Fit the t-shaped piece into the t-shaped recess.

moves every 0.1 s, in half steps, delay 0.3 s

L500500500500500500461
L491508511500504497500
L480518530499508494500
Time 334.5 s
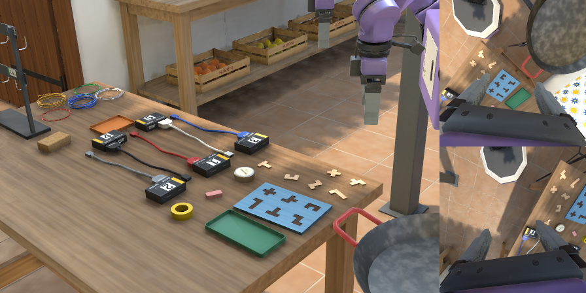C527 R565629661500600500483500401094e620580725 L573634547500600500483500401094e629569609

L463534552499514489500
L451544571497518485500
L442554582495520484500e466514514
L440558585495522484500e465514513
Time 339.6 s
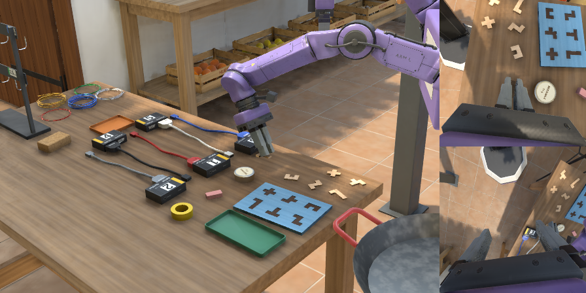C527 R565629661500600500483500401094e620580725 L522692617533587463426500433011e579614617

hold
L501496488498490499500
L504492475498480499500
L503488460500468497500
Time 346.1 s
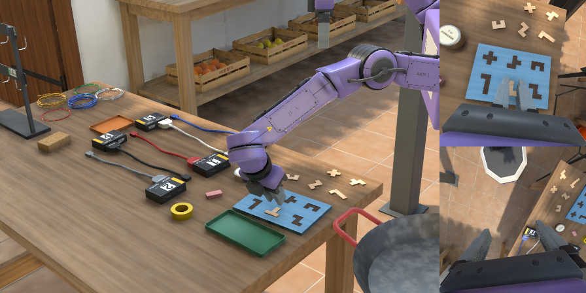C527 R565629661500600500483500401094e620580725 L523691559533586540578500437019e578614569

hold
hold
hold
hold
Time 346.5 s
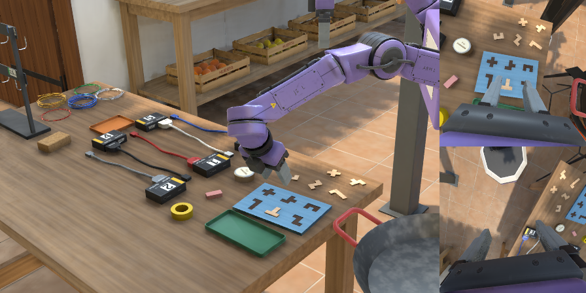C527 R565629661500600500483500401094e620580725 L524677557532586540578500437045e581609567

hold
hold
hold
hold
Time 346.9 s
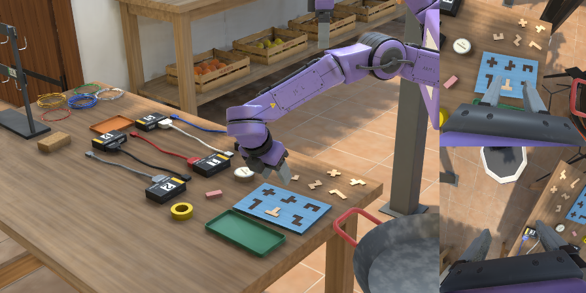C527 R565629661500600500483500401094e620580725 L524677557533585540578500437045e581609567

hold
hold
hold
hold
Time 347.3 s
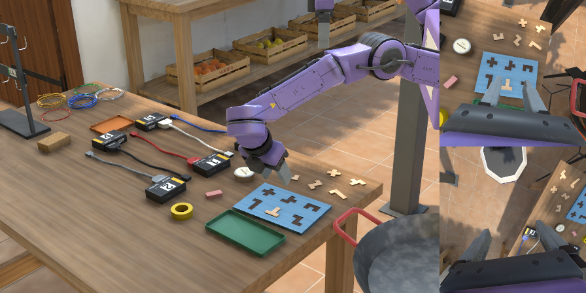C527 R565629661500600500483500401094e620580725 L524677557533585540578500437045e581609567

done
